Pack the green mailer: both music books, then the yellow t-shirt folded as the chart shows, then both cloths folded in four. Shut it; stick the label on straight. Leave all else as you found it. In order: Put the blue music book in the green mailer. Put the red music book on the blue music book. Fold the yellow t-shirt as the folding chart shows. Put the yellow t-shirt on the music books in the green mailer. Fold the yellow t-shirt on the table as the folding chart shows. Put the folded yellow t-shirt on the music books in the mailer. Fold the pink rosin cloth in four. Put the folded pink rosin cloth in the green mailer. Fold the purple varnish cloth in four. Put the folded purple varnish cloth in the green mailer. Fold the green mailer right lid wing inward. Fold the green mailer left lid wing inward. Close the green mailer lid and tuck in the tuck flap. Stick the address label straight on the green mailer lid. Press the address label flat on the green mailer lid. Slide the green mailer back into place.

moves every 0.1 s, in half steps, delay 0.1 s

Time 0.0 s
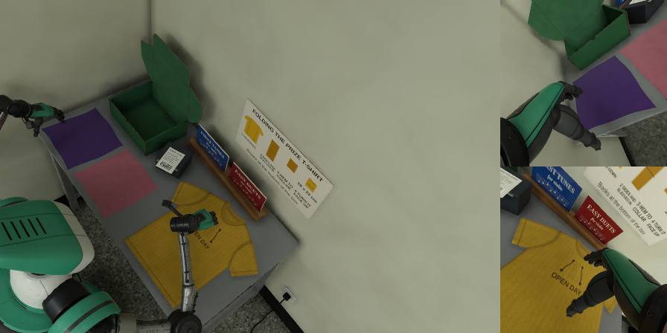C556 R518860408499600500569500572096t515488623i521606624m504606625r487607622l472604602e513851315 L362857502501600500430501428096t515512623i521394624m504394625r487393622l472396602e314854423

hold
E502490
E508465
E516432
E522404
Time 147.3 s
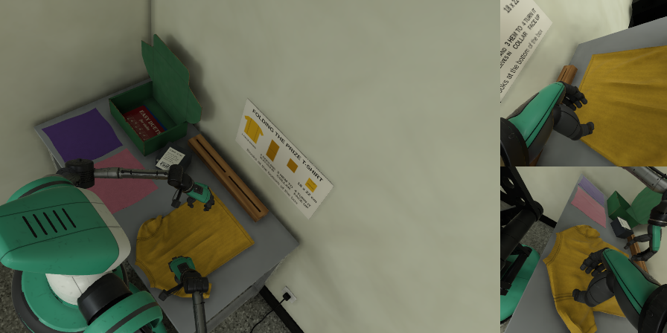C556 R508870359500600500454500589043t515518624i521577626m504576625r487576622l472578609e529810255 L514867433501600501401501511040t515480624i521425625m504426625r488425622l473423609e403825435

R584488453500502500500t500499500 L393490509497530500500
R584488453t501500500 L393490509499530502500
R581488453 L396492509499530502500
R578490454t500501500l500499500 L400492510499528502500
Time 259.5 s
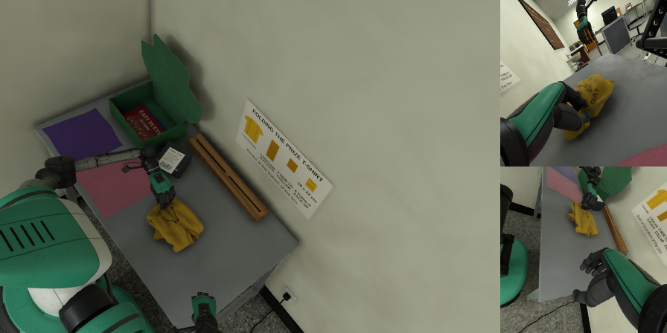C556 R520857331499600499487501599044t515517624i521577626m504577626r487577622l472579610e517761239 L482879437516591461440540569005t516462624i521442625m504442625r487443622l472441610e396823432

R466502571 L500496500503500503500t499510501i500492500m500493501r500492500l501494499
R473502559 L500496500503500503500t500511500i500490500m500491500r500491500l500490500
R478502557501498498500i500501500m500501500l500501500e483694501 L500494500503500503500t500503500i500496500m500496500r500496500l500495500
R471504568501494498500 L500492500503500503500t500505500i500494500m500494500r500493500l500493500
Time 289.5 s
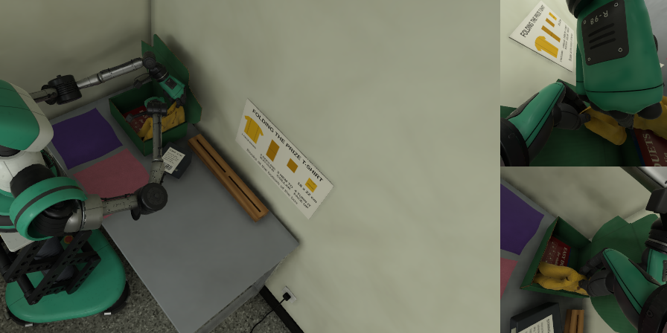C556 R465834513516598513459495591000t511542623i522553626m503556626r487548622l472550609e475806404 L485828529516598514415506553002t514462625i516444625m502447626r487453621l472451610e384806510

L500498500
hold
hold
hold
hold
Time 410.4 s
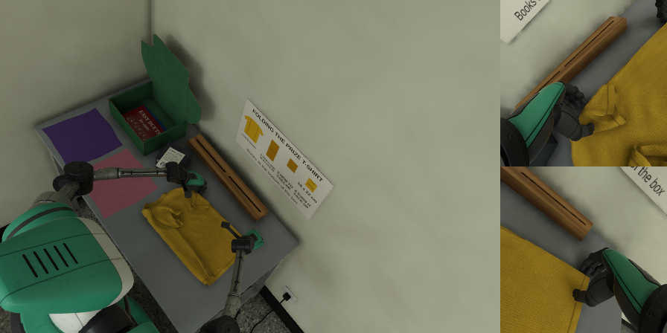C556 R569886404492600503570503571041t515518624i521575625m504575625r487576622l472578609e539817303 L515882456501600492414497449044t515482624i521424625m504424625r487423622l473421610e413817423

R498506499 L500506500
R497506497t500502500r500495500l500495500 L498506499t500499500r500505500l500504500
R495506496t500508499i500497500m500499500r500494500l500494500 L495506496t501490499i500505500m501502500r500506500l500506500
R492506494t501516497i499492499m500496499 L494506495t502479496i499510499m501505499
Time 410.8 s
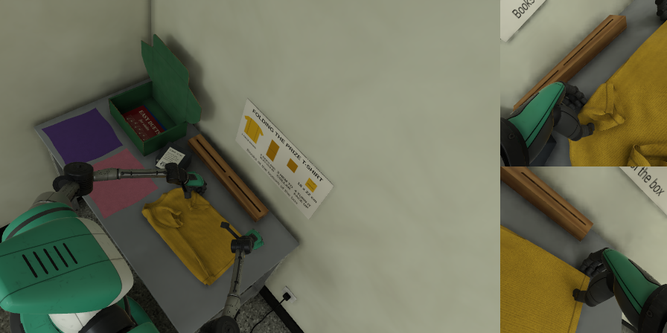C556 R569886404493600504570503571039t515520624i521574625m504575625r487572622l472574609e539817303 L514884455501600492414497449041t515480624i521425625m504424625r487427622l473424610e413818423

R491506492t502526493i499486497m500492498r500497500 L493504496t503469491i499517497m500509498l500503500
R492506491t502523493i499487497m500491499r500497500l500497500 L493506496t503471490i499516496m500511498r500503500l500504500
R494504492t502523491i500486496m501491498r500496500l500496500 L494504495t502480492i500513496m500510498r500505500l500506500
R494504492i500490497m501492499r500495500l500495500 L492502494t501488496i500511497m500508499r500507500l500507500
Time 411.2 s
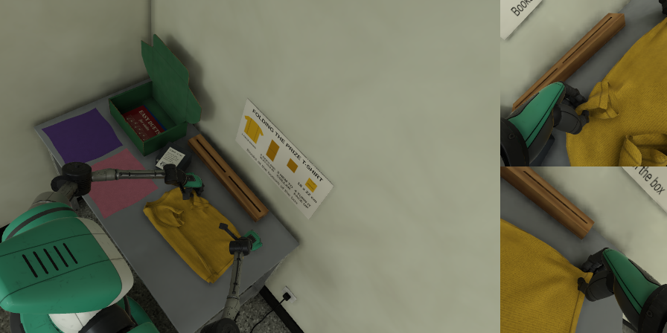C556 R567886403492600503570503571002t517546618i520560623m504566623r487568622l472570609e539818301 L513885454501600492414497449003t517454618i520438623m504435623r487431622l473430610e411818423

R495504493i500490497m500493499r500495500l500495500 L491502495t501488495i500512496m500506499r500507500l500506500
R495506493t501511496i500489497m500495500r500495500l500495500 L491504495t501487494i500514496m500506499r500505500l500505500
R492506494t501512495i500488496m500495499r500496500l500496500 L493504496t501486494i500515496m500506499r500504500l500504500
Rt502513494i499486496m500495499r500496500l500496500 L494506495m500506499r500503500
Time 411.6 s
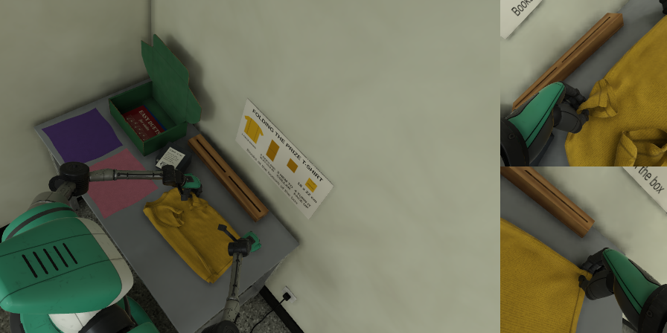C556 R566886402493600503570503572000t517548618i521561624m504561623r487562621l472564609e539819300 L511885453501600492414497449001t517454619i521438624m504438624r487438622l473437610e410818423

Rt501514494m500494499r500497500l500497500 Lt501485493i499516495m501507498r500503500l500503500
Rr500497500l500497500 Lt501483492i498517494m501508498r500503500l500503500
R500508497t502515493i500484495m500494499r500497500 Lr500503500
R500508497t502516492i500483494m500494498l500498500 Li499518494l500502500
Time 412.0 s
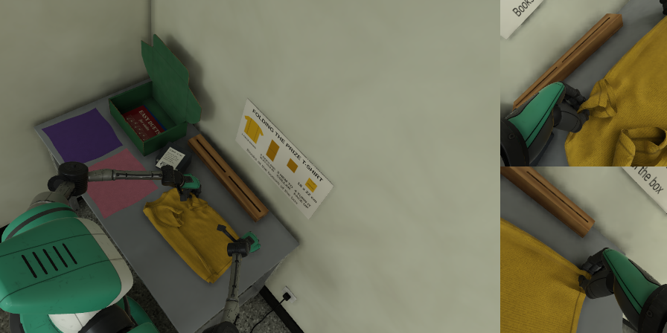C556 R566886401492600504570503572000t517547619i520561625m504559624r487558621l472560609e539819300 L511884453501600492414497449000t517454619i520438625m504439624r487442622l473440610e409818423

Rm500494498r500498500l500498500 Lm500508497
Rt501517492i499482494m501494498l500498500 Lt502482491r500501500l500501500
Rr500499500 Li499519493m500508497r500501500l500501500
Rt501518491m501494497r500499500l500499500 Ll500501500
Ri499481493m500493497r500498500l500498500 Lt501481491m501509497r500501500
Rt501519490 L499508502r500501500l500501500
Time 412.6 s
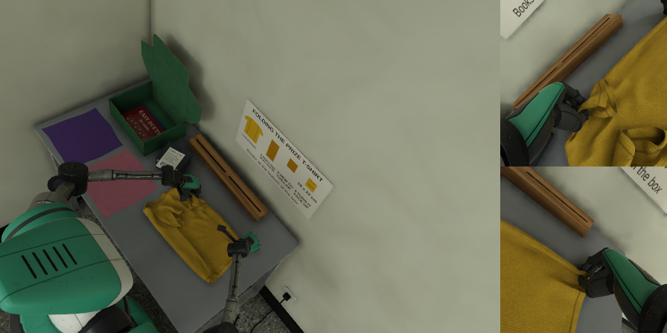C556 R566886401493600504570502571000t518547620i522561625m504558624r487555621l472557609e539819299 L511884453501600492414497449000t517454620i520438625m504440625r487444622l473442610e409818423

Lt502480490i500520493
R497508500 L499506502r500501500l500501500
R497504500i497481493m501494498r500499500 L497502500500498500500m500509496r500501500
R497500500500500500500l500499500 L498496499501498498500l500501500
R497496500501500498500t501520490i498480492 L498486499503498497500t501479489m500510496r500501500
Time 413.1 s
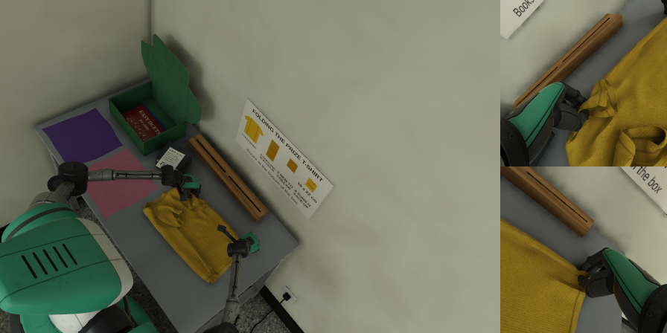C556 R565886401492600504570502571000t517547620i520561626m504555624r487554621l472556609e540819299 L511884453502600493415498448000t518454620i522438626m504440625r487445622l473443610e408818423

R498490499503500497500i500479492r500499500 L498480499503496497500i498521492
R497484497503500497500m500494497l500499500 L497476497502496494500r500501500l500501500
R495482496504500495500 L494478495504494493500
R492482494508500491500t501520489r500499500 L491478492508492491500r500501500
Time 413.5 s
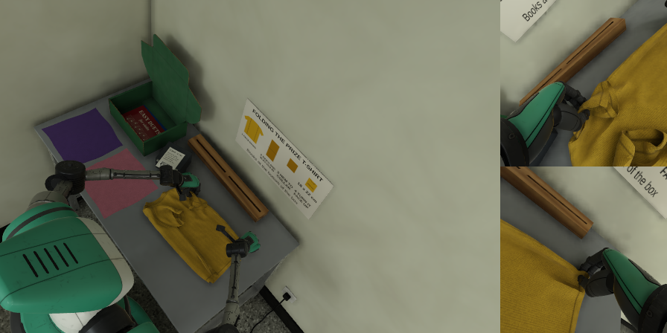C556 R565884401494600506570500571000t518548620i524560626m504555624r487553621l472555609e540819297 L510880453505600495416502446000t518454621i521438626m504441625r487446622l473444610e405817424

R488480490512500486500t501520489l500499500 L488476490512490486500m500510496
R485480487514500483500 L485476487513490485500
R486480486514500483500 L485480487513490485500
R488486487512500486500 L488484490510492488500t502478489l500501500
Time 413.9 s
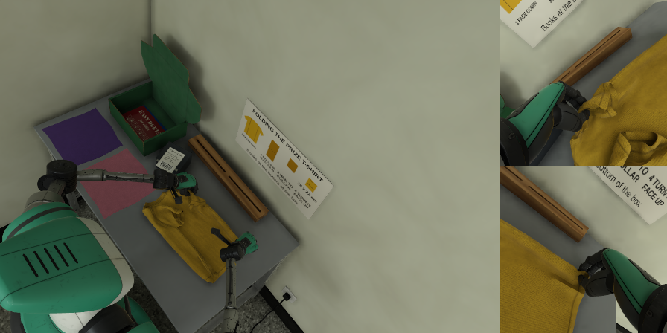C556 R563879399505599514570487571000t518548620i524560626m504555624r487552621l472554609e541821289 L508875451514599504421514441000t518454621i521438626m503441626r487447622l473445610e397817422

R491490492509500489500 L492490491508494491500r500501500
Li498522492
hold
L500500500t502478488i499523491m501511495
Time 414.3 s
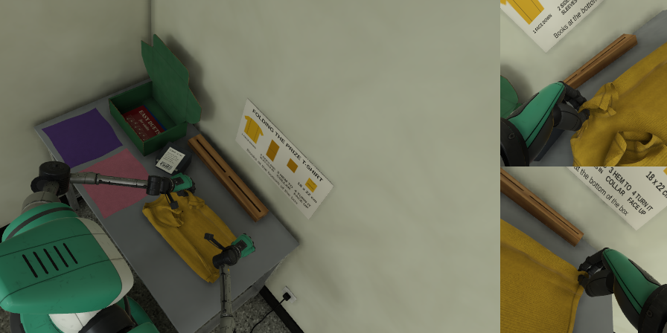C556 R562878398511598519569479570000t518548620i524560626m504555624r487552621l472554609e541822286 L507874450520598509424521438000t517454621i519438627m503441626r487447622l473445610e394818422

Lt503477488r500501500l500501500
hold
hold
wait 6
R495498496503498497500 L497498497503498497500
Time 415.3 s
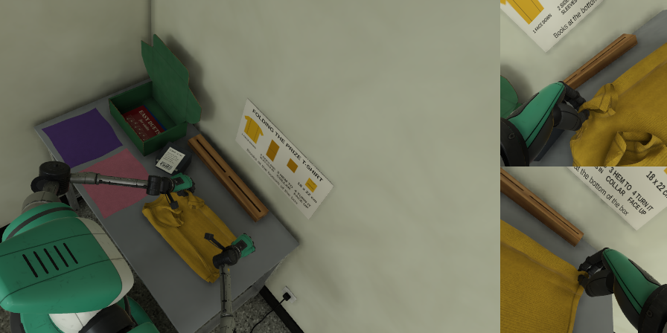C556 R562878398510598519568479570000t518548620i524560626m504555624r487552621l472554609e541822287 L507874450519598509424521439000t517454621i519438627m503441626r487448622l473446610e394818422

R492498494505498494500 L495498493505496494500
R491500489508498491500 L492500491509496492500
R488500487510498488500 L492498488512496489500
R483500486510498485500 L490500487513494488500
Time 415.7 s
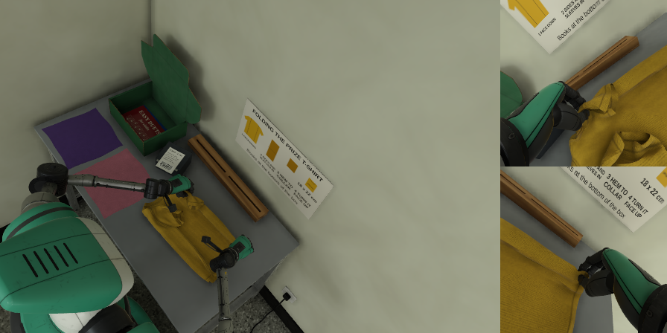C556 R560877396516596525566471569000t518549620i524560626m504555624r487552621l472554609e540823283 L506873448524596515427528438000t517454621i519438627m503441626r487448622l473446610e392819420

R483502486511498483500 L489500485514492486500
R483502486511500483500e491514477 L486500486514492486500
R483504486511500483500e490514478 L485502484514492486500
R485508484513502482500e484518479 L483508483517492486500
